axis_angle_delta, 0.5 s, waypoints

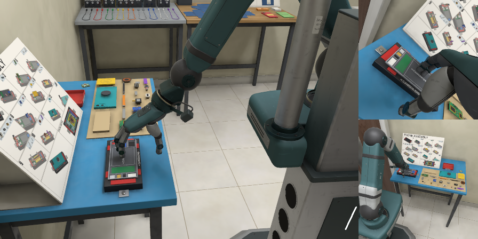R 19 510 46, 0 1 -100, -5 100 1, 79, tips 15 -1 124, 21 94 126, 4 93 127. Base. Camera -626 481 542, 85 -9 -53, -9 -100 3

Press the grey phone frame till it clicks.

position: 0.0 0.0 1.8; rotation: -1.00 0.02 -0.08 0.8; gripper: 8.0; thumb: 0.0 0.0 0.0; index: 0.0 -0.1 0.0; middle: 0.0 0.1 -0.2
base: 0.0 0.0 0.0
